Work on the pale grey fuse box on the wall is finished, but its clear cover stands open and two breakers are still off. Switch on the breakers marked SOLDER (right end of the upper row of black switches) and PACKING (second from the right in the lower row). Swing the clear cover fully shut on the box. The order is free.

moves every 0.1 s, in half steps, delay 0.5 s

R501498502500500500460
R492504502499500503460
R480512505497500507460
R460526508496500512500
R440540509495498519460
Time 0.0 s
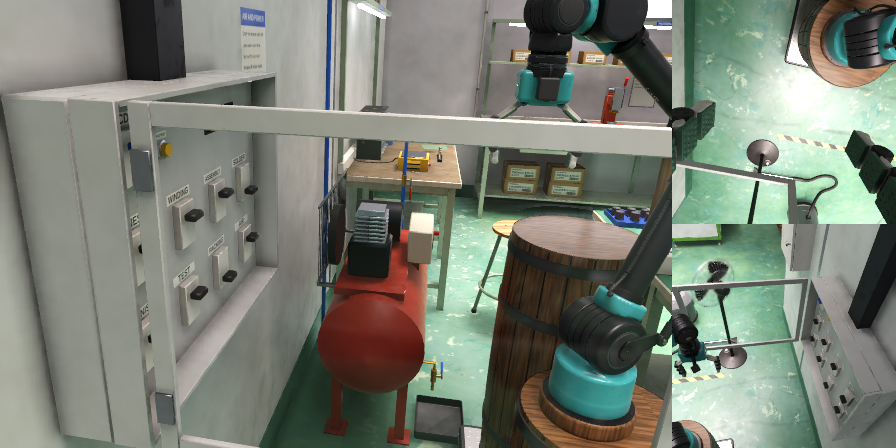C519 R589549481500600500599500484116

R426548513496498524460
R418552515496498528460
R413556515495498531460
R413556515495498531460
R413556515497500530460
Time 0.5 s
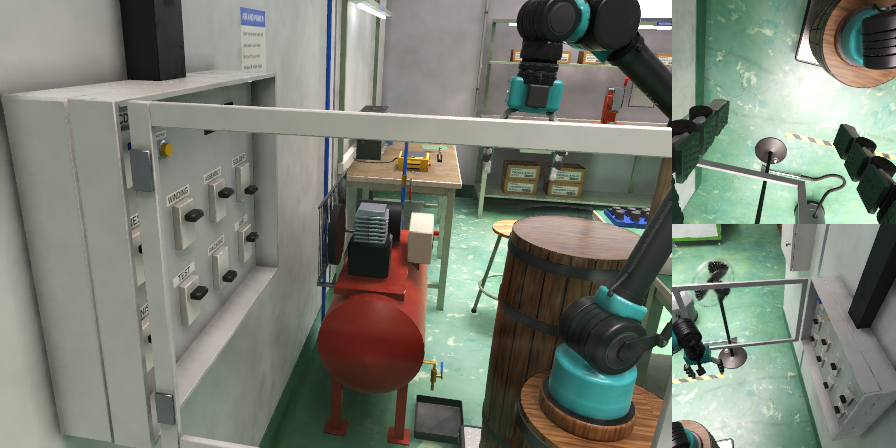C519 R582554482493600497598506484092

R412556514499500529500
R412554514500500531500
R413554515500500531500
R414554517500500531500
R413554515503500531500
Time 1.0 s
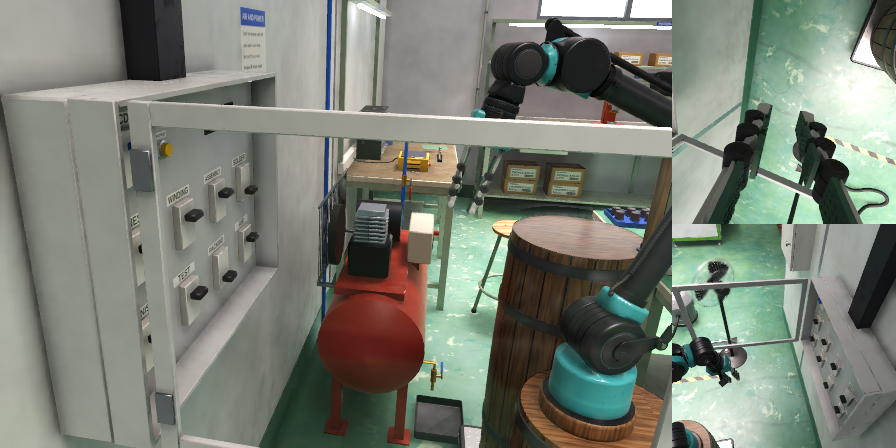C519 R559569486469595493594530485019

R413554515504500530500
R413556515504500530500
R413556515504502530500
R415554514505502532500
R416552516507502531500
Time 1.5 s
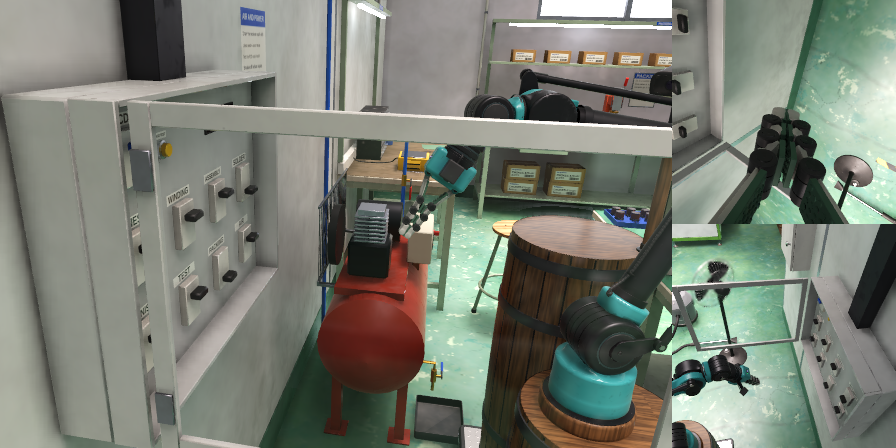C519 R535585490445583492583553485000

R416554516508502528500
R415554514508502528500
R415554514509504530500
R416552516509504527500
R415548514508504525500
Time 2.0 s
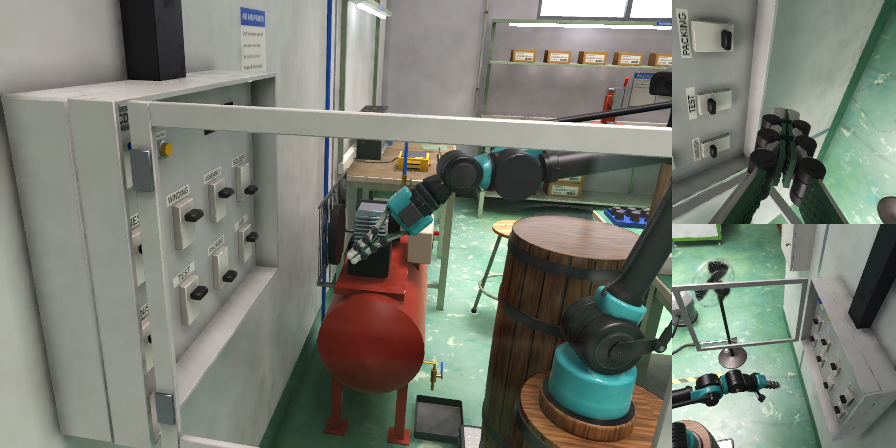C519 R511601494424565496565575487000

R415542514508504521500
R415536514509504518500
R418532515507504515500
R422528515506502513500
R437520512503502510500
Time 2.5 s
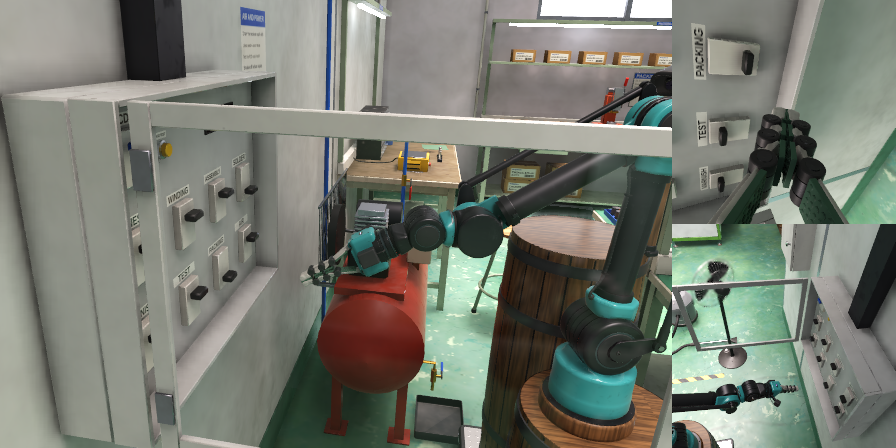C519 R487616498410543502543590492000

R454510509501502506500
R474502504502500503500
R492500502501500502500
hold
hold
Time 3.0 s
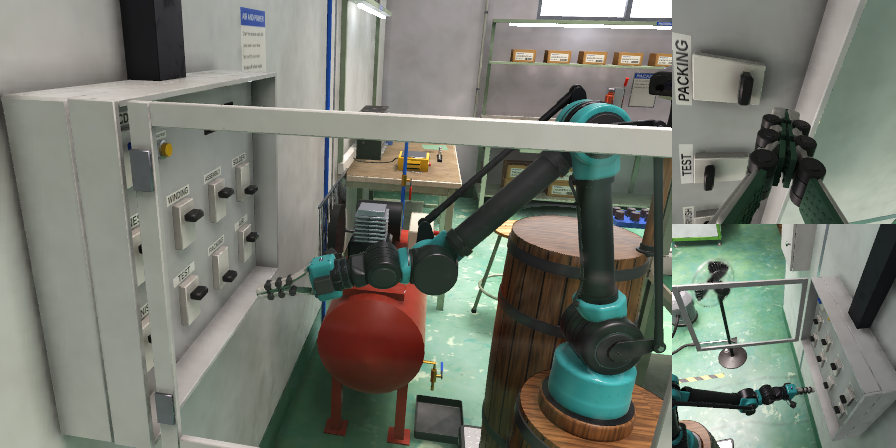C519 R464626502404528507528596497000

hold
R502496499
R498496501
R483496503
R469496507
R463494508
R466486506
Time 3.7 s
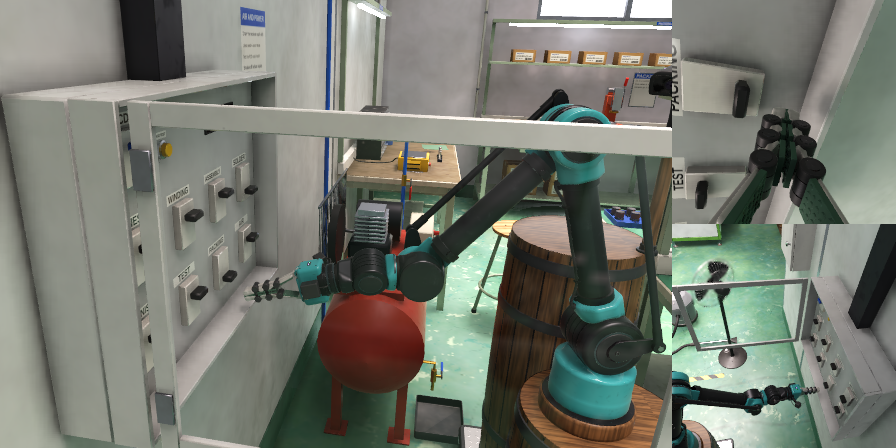C519 R459628503404526508526597498000

R482472504
R495460503
R501456502
R503456501
R503468501
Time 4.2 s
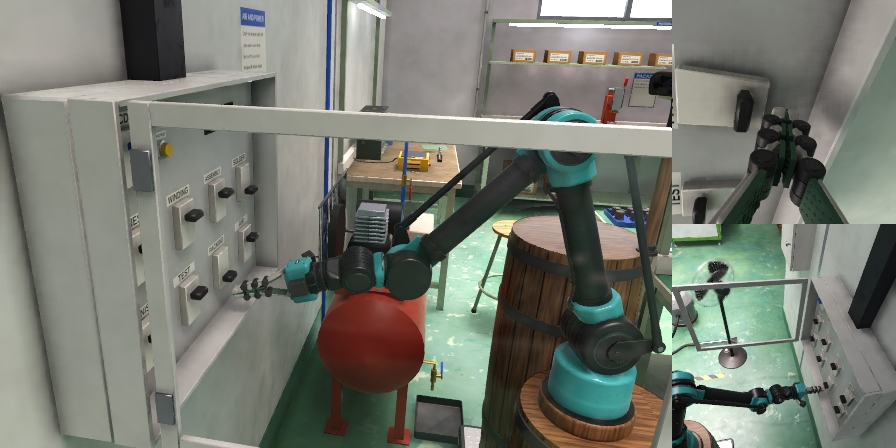C519 R452627504404526508526597498000

R507480500
R526490501
R543494505
R549486522501502502500
R543474544500504500500
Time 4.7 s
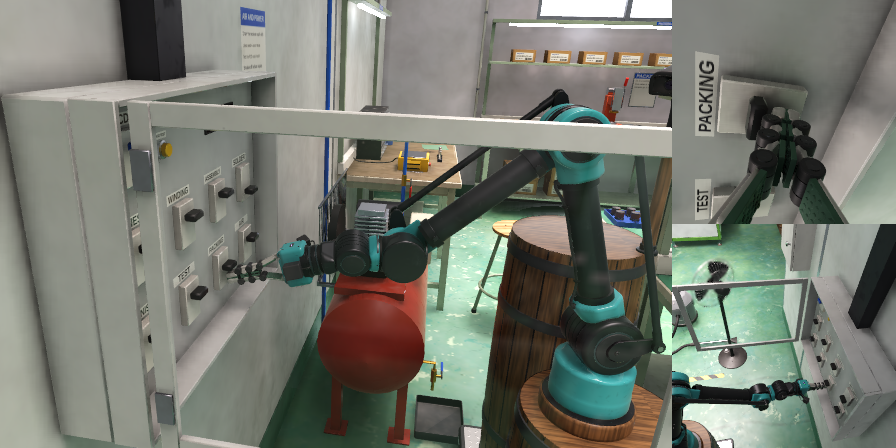C519 R450618504404526508526596498000

R535454565500506500500
R528440581500508500500
R523432587500508500500
R517430586501508502500
R508434582501508502500
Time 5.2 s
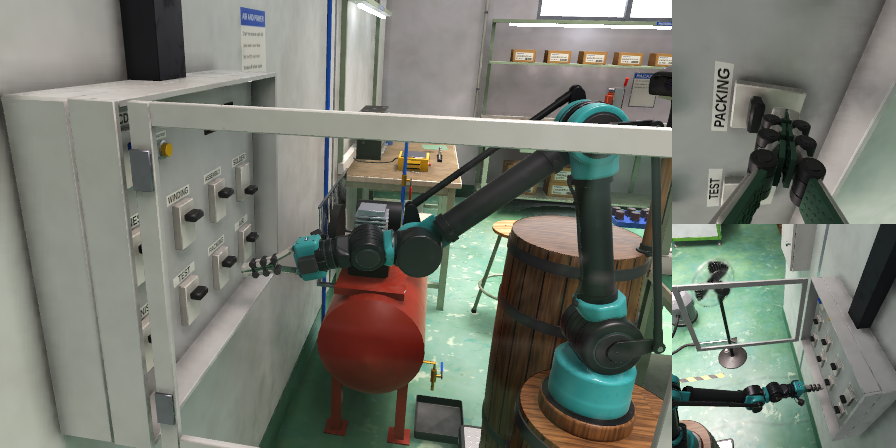C519 R459615507404526509526597498000

R496440575501508502500
R484454559499506503500
R476470541499504503500
R468482524
R468484513
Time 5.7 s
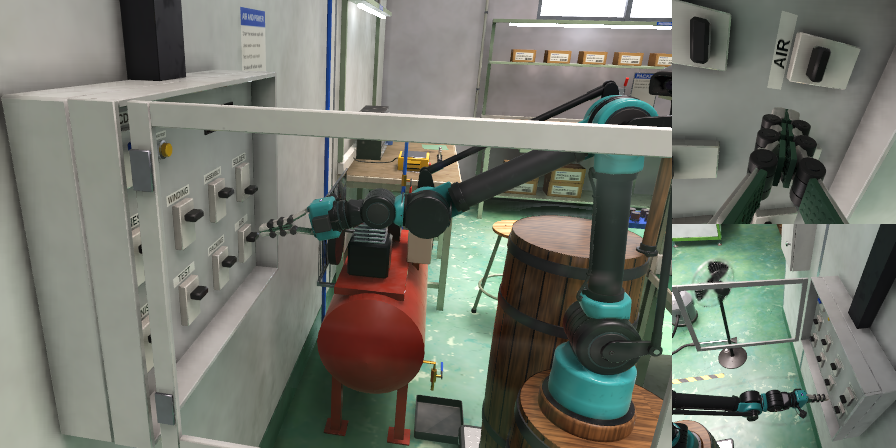C519 R465598529405526515526596496000

R480472505
R494460501
R503456501
R503458501
R503468501
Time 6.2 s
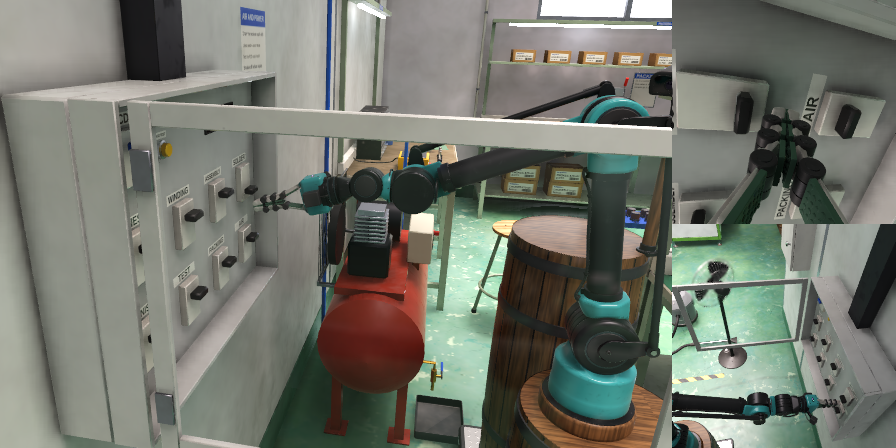C519 R458590541405526518526597495000

R509480499
R526492496
R544496492500500500500
R560490482
R566480469
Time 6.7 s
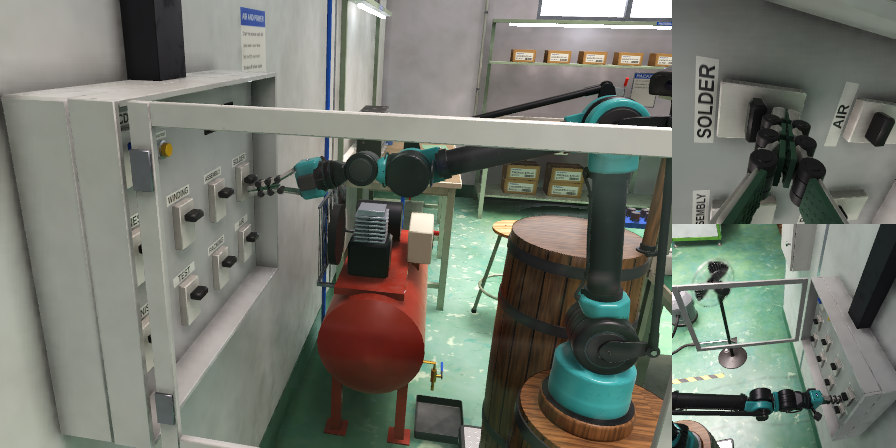C519 R456580541405526518526597495000

R562470448501500497500
R556462431500500496500
R555458422499500494500
R556456419499500494500
R556456419498498497500
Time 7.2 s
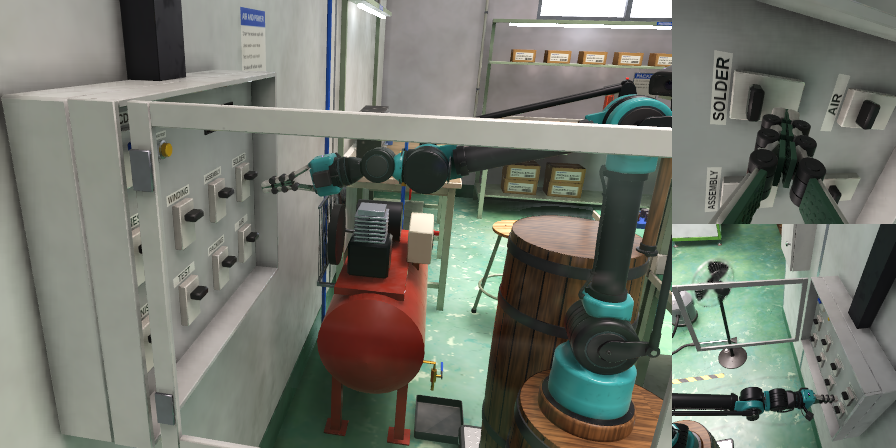C519 R466578538405526518526597495000

R556456419498498497500
R558456418500498496500
R557456416500498496500
R555456417498500497500
R556456419497500495500
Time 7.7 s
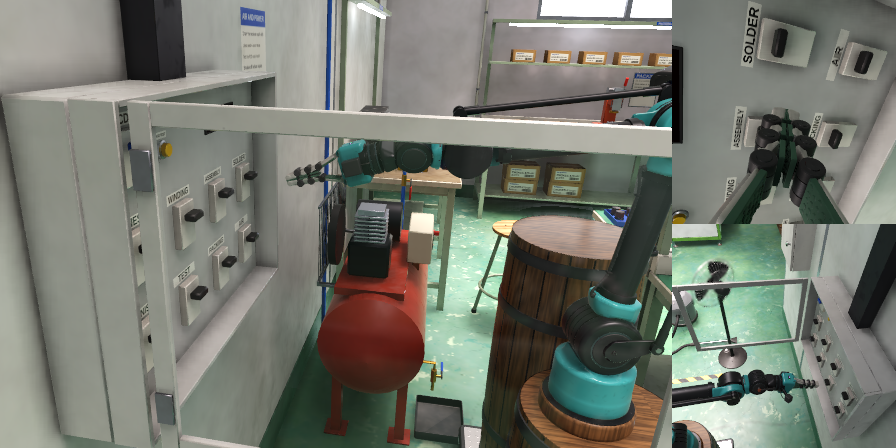C519 R482567518407531518530595495000

R556456419499498494500
R555458417
R555458417498498497500
R555458417499498494500
R555458417499498494500
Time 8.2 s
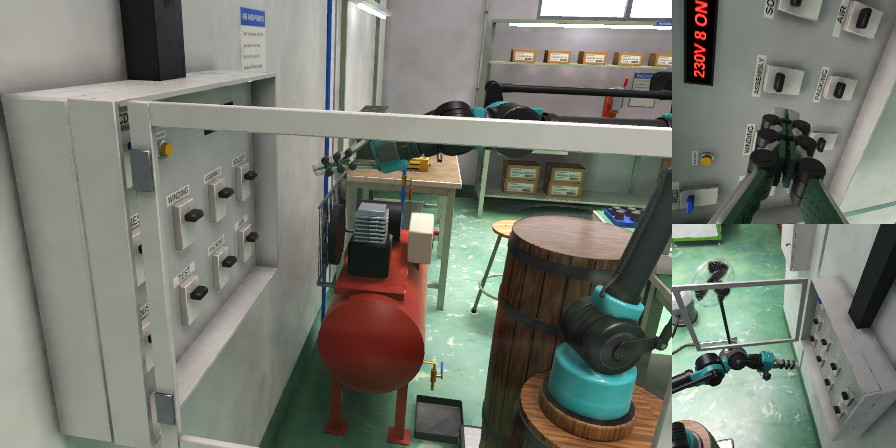C519 R497556496408535518534594494000

R554458416499498494500
R555458417499498494500
R555458417499498494500
R555458417499498494500
R554458416499498494500
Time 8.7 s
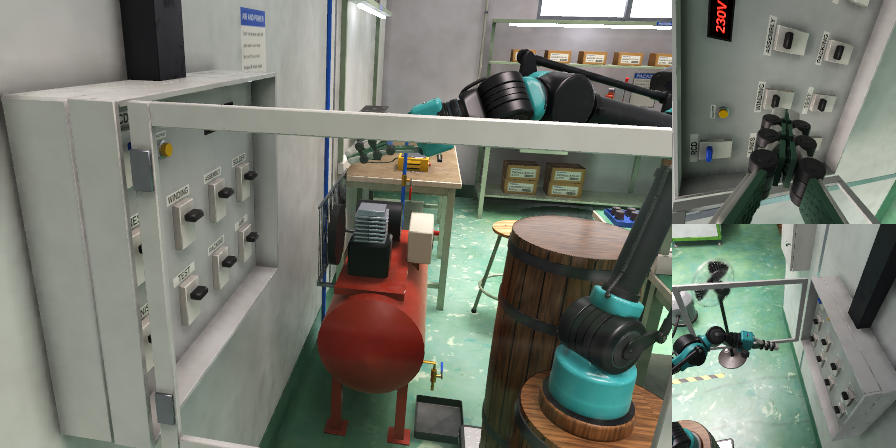C519 R512544473410539517539592493000

R554458416499498494500
R555458417499498494500
R554460416499498494500
R554460416499498494500
R556460415499498494500
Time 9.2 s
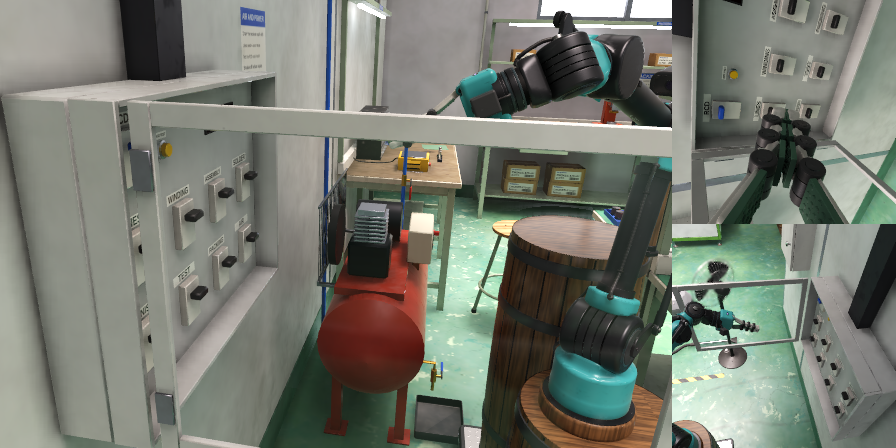C519 R528533451412544516543590492000

R554460416
R549464412500500496500
R543466406499498494500
R538470402499498494500
R532476399
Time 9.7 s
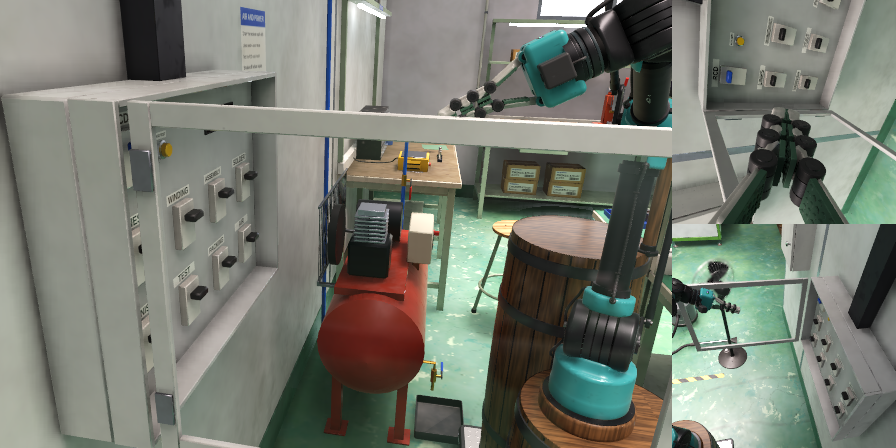C519 R541522430413548515547588492000

R523482395501500497500
R515486395
R509490399501498497500
R502494407
R500498430
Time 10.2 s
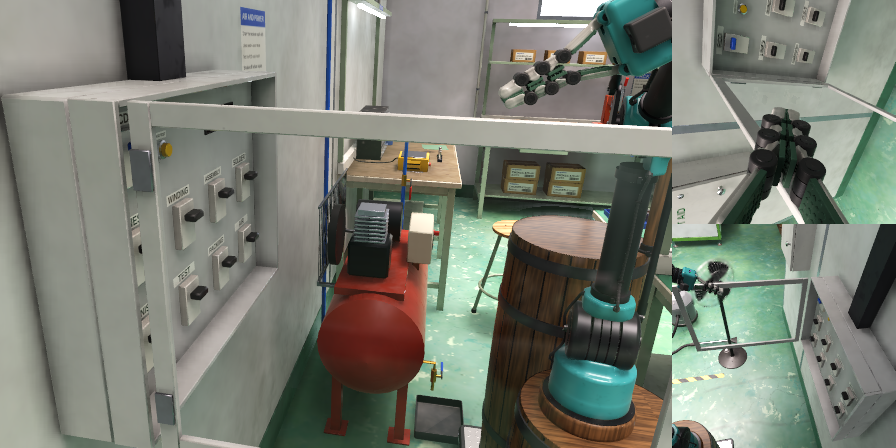C519 R555512403415552514551586491000

R501500455
R501500478
hold
hold
hold
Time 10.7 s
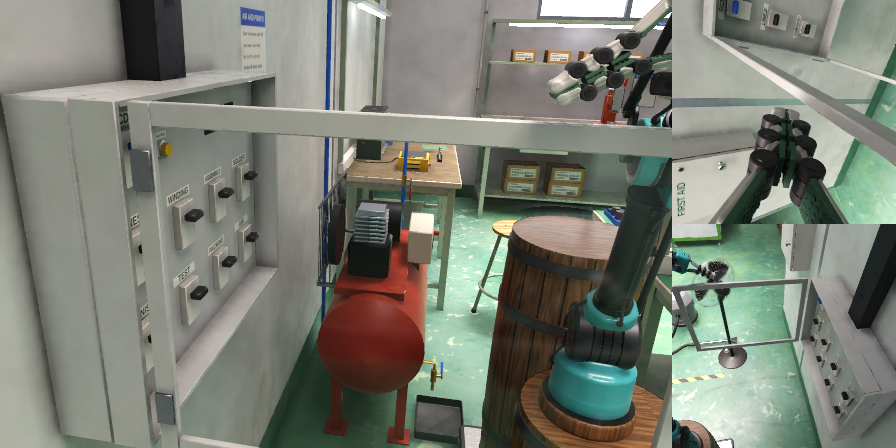C519 R557508377416553514552585491000

hold
hold
R502496503
R502494503
hold
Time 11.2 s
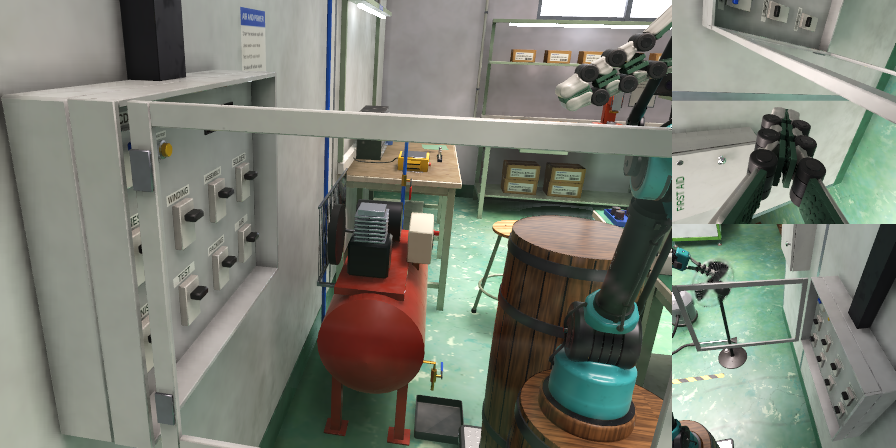C519 R557509372416553514552585492000

hold
R502500503
R501510502499500494500
R501522502497500488500
R500536504497500483500
R502544511496500479500
R504536521497500483500
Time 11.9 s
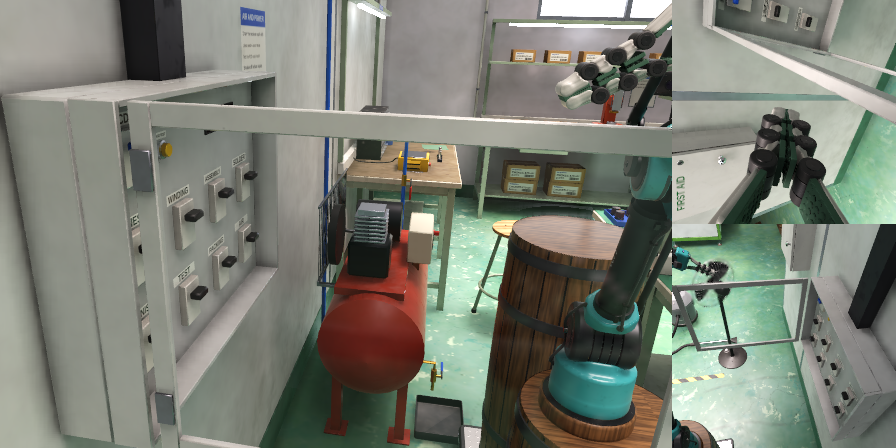C519 R557508373416553514552585492000

R506520534498500489500
R510508548499500494500
R511500561
R513496579
R512496593
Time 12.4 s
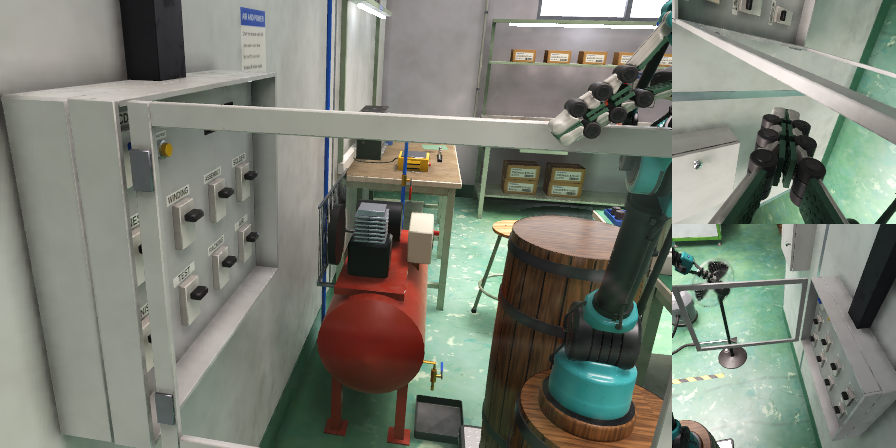C519 R557518374424564512563577490000

R510496601
R505496605
R501496605
R496496605
R489496605
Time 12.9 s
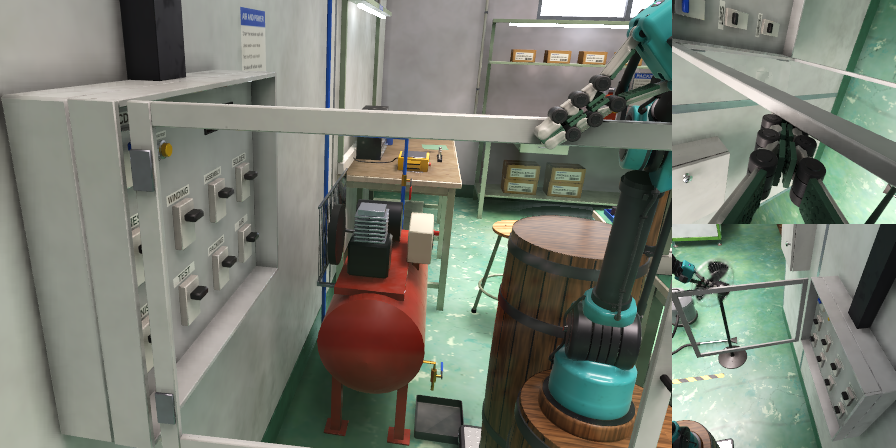C519 R559520390426567512566574489000

R485496605
R481498603501502502500
R475498602500502504500
R470496600501500506500
R464496599502500508500
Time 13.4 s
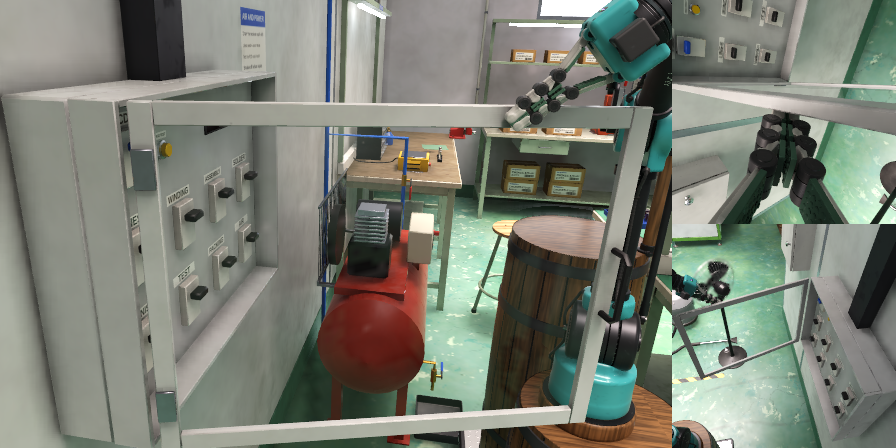C519 R559520415426567511566574489000

R461498597502502508500
R455498595501502506500
R450496591501500506500
R445496590502500508500
R440498586502502508500
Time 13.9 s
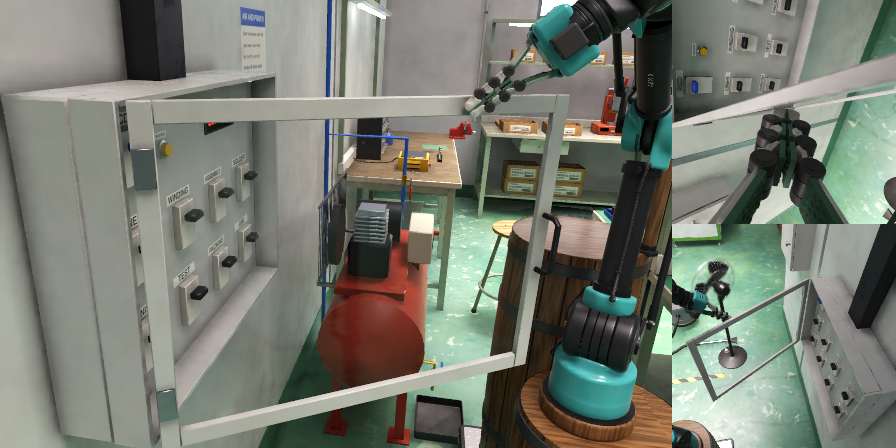C519 R552520446425565511564576490000

R436498583502502508500
R431498579502502508500
R427498577502502508500
R423498573502502508500
R420498568502500508500
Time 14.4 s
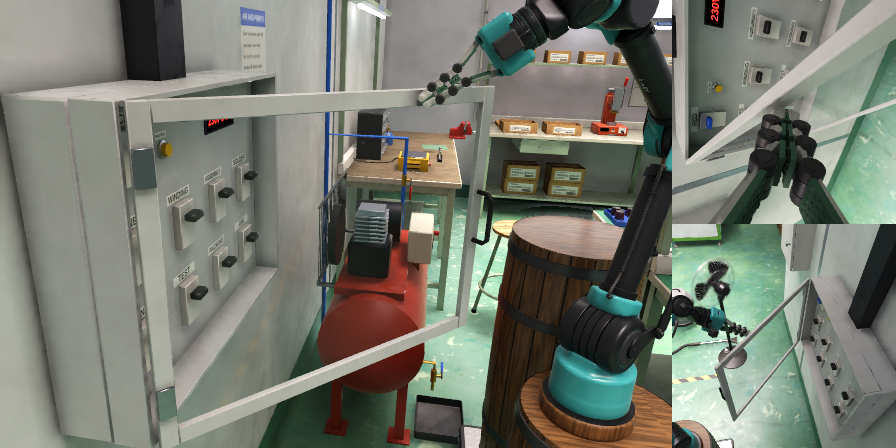C519 R538520471421561512560580490000

R416498563501500506500
R416496558501502506500
R417498553502502508500
R419498547
R423498540501500506500
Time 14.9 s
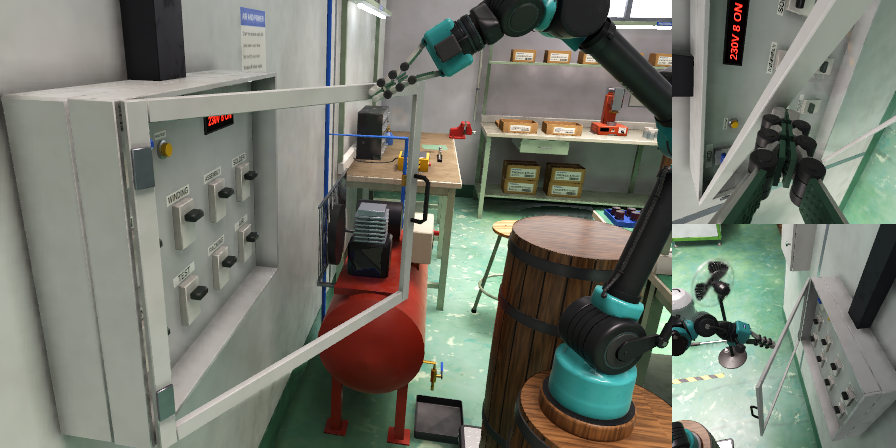C519 R518520492418556513555583491000

R426498533501500506500
R435498528
R440498525500502504500
R446498519501500506500
R453498515
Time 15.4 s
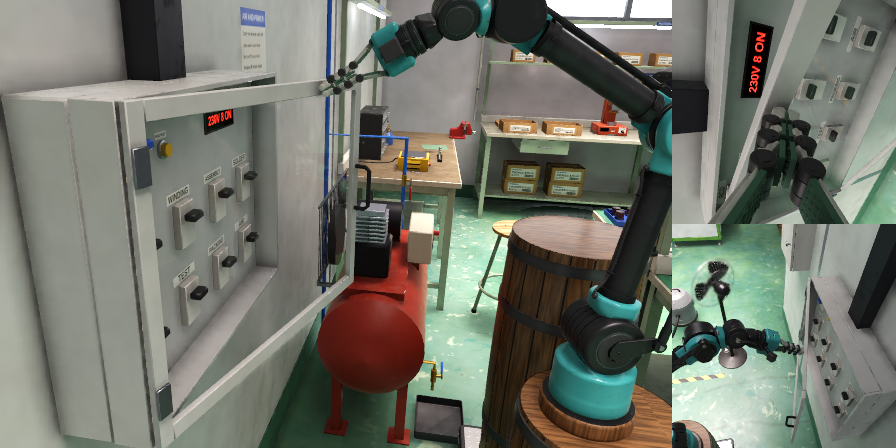C519 R496520506415551514551586492000

R459496513
R465496512500500504500
R470498509
R478498506
R482496504
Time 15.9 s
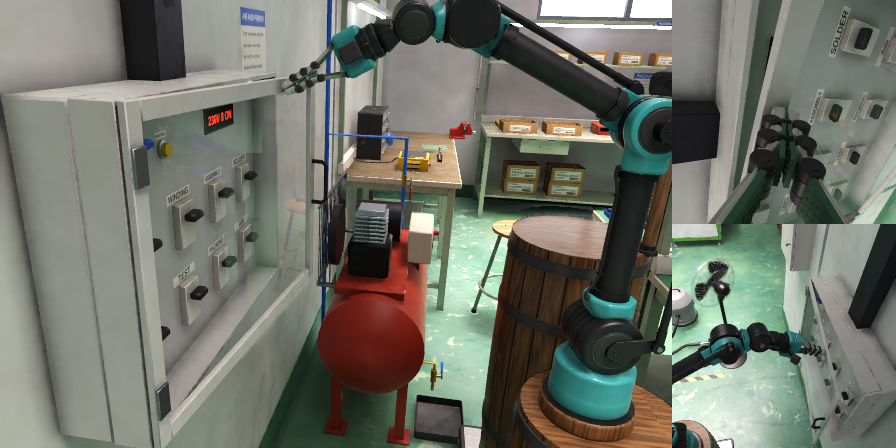C519 R478521513413548514547588492000

R484496505
R487496506501500502500
R490498503
hold
hold
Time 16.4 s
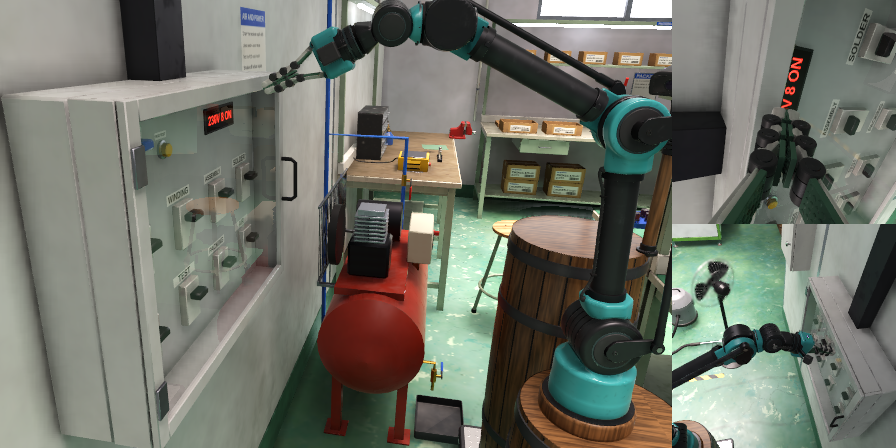C519 R469521515412546514546589493000

hold
R503496501
hold
R504496500
hold
hold
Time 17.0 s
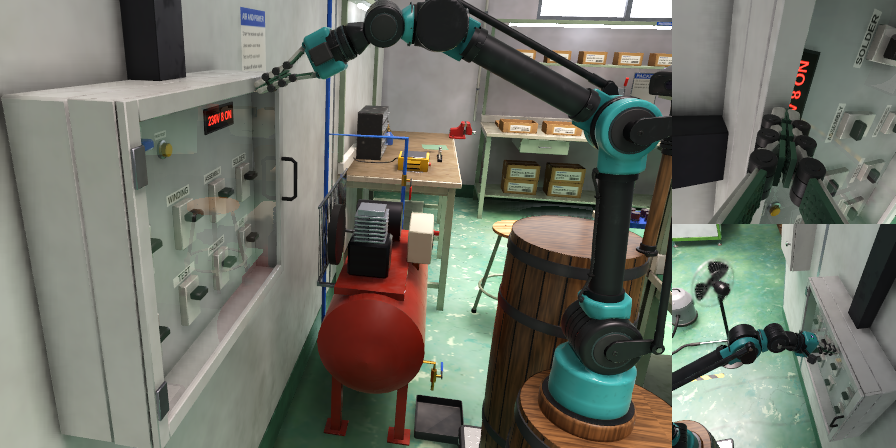C519 R466521516412546514545589493000

hold
R516498500498500501540
R533500496498500501540
R554500493500500500540
R568502489500500500540
R582504488500500500540
R586504487500500500540
R586504487500500500540
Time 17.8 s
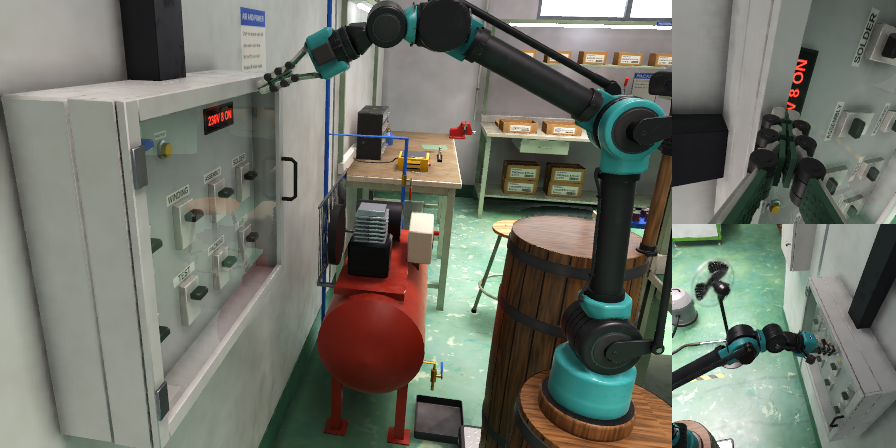C519 R468521515412545514545589492000

R586506487500500500540
R582506488499500498540
R575504489499500498540
R558502491502500499540
R539500495502500499534
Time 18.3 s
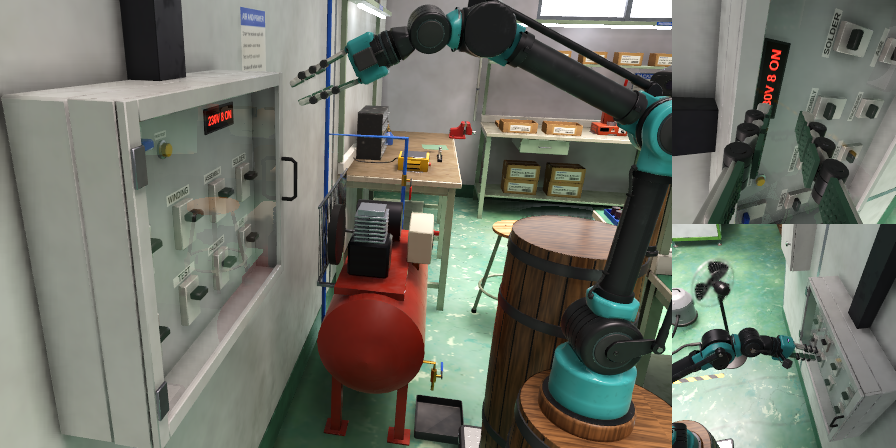C519 R488522512412545514544589493033

R520498497
R507498500
hold
hold
hold
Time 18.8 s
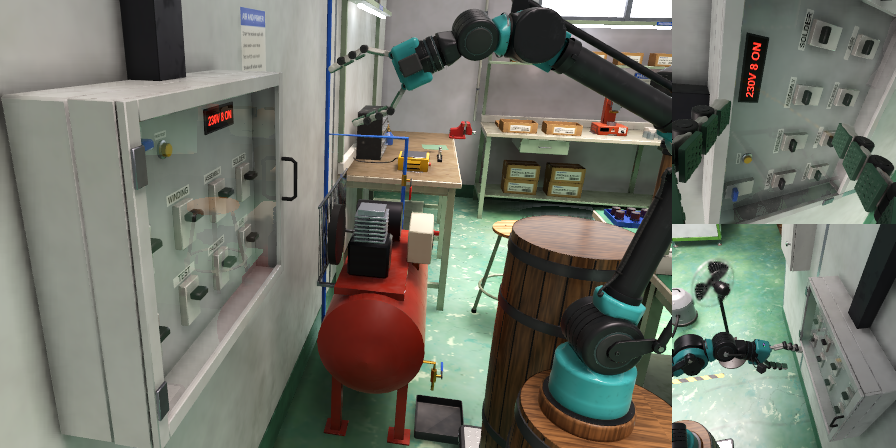C519 R507524509412545514544589493103

hold
hold
hold
hold
hold
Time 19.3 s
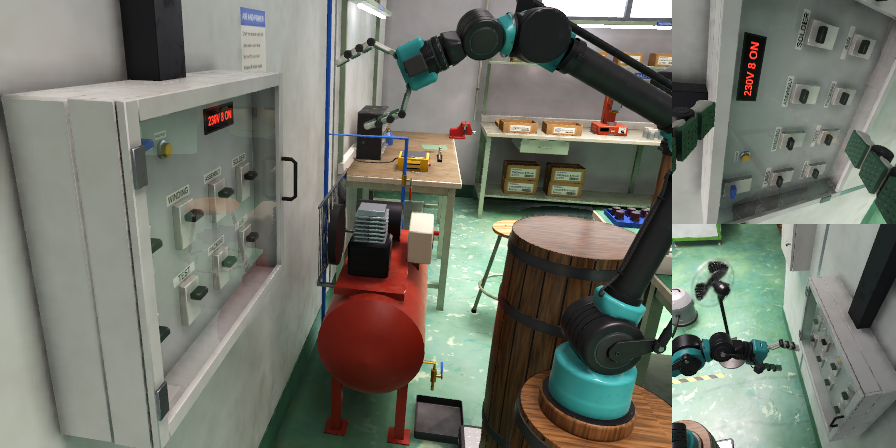C519 R508524509412545514545589493116

hold
hold
hold
hold
hold
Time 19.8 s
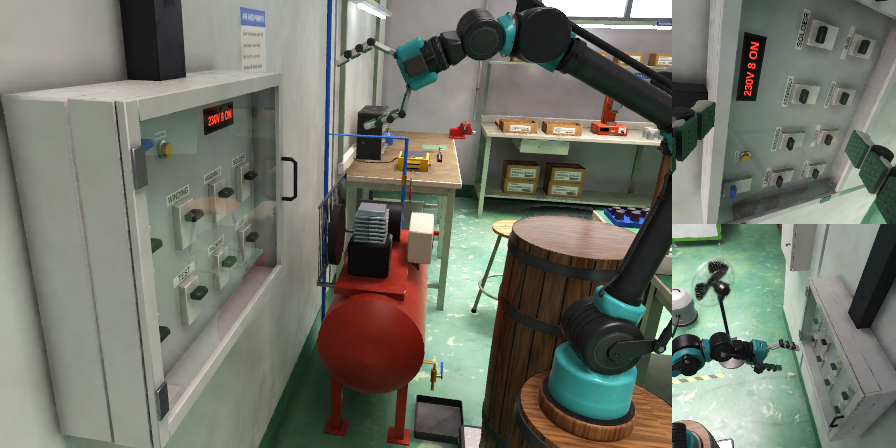C519 R508524509412545514545589493116

done
